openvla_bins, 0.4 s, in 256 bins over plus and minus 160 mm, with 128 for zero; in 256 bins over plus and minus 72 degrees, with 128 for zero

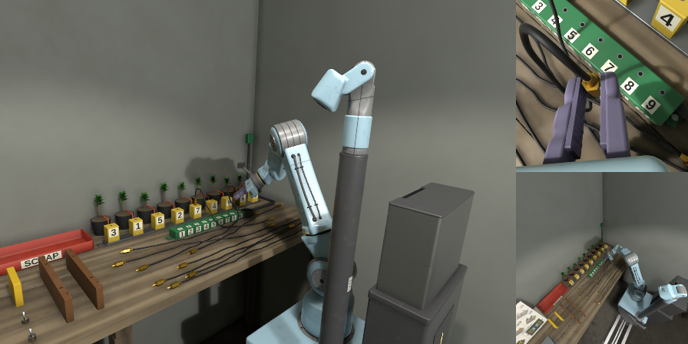R -87 94 1264, -82 56 9, -11 -31 95, 13. Base. Camera 510, 5 -97 -23

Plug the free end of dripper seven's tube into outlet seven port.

100 145 128 121 127 135 0 128 128 128
